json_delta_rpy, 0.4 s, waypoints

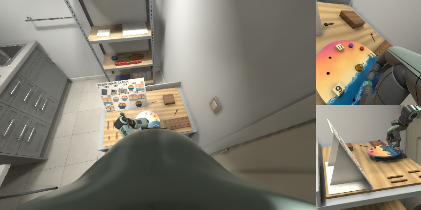R 442 114 85, 1 -1 -100, 34 -94 2, 2, tips 22 40 128, 25 69 131, 8 54 76, -13 51 67. Base. Camera 99 -3 968, 53 -2 -85, -4 -100 0

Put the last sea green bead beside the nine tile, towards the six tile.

{"arm": {"position": {"x": -6.0, "y": 29.3, "z": -12.5}, "rotation": {"roll": 0.6, "pitch": 0.5, "yaw": 0.1}, "grip": 0.00, "thumb": {"thumb_x": 0.6, "thumb_y": 7.5, "thumb_z": -2.9}, "index": {"index_x": 1.3, "index_y": -8.7, "index_z": -4.3}, "middle": {"middle_x": 0.0, "middle_y": -0.8, "middle_z": 0.5}, "ring": {"ring_x": 0.0, "ring_y": 0.0, "ring_z": -0.1}}, "base": {"forward": -0.1, "left": 0.0, "turn_left": 0.0}}
